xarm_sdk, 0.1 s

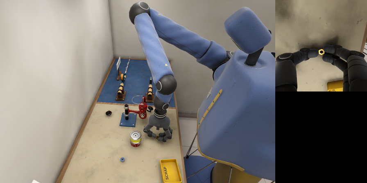R 382 130 7, -1 0 -100, -100 -5 1, 10, tips 0 -18 158, 15 15 160, -15 15 160. Camera 327 718 781, 22 -76 -61, -96 -28 0
arm.set_servo_cartesian([381.5, 130.1, 7.1, 179.7, 0.0, -87.1])
arm.set_gripper_position(57)
arm.move_thumb(0.0, -18.0, 158.2)
arm.move_index(15.2, 14.9, 159.7)
arm.move_middle(-15.2, 14.5, 159.7)

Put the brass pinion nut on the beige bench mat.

arm.set_servo_cartesian([381.7, 130.0, 7.2, 179.7, 0.0, -87.1])
arm.set_gripper_position(108)
arm.move_thumb(0.0, -21.4, 158.5)
arm.move_index(15.2, 20.1, 160.3)
arm.move_middle(-15.2, 20.9, 160.5)
